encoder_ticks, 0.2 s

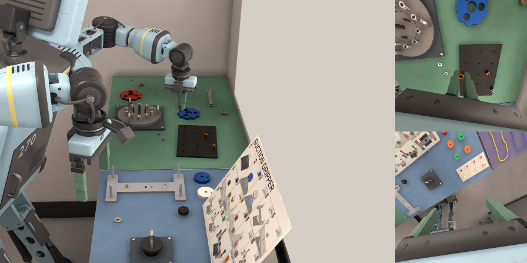R joints -1 135 35 96 132 -91 29, 436 -345 390, 0 0 -100, 0 -100 0, 110. L joints -26 94 40 100 92 -83 102, 399 544 122, 1 0 -100, 100 -2 1, 11. Torso joints 461. Base. Camera 833 -1208 1047, -18 85 -50, 97 23 4
2034,3588,2448,3141,3552,1014,2376,110,1751,3123,2501,3185,3093,1104,3208,11,461,0,0,2048

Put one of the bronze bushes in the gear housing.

2034,3588,2447,3141,3552,1014,2375,110,1766,2985,2571,3260,3014,993,3186,0,461,0,0,2048
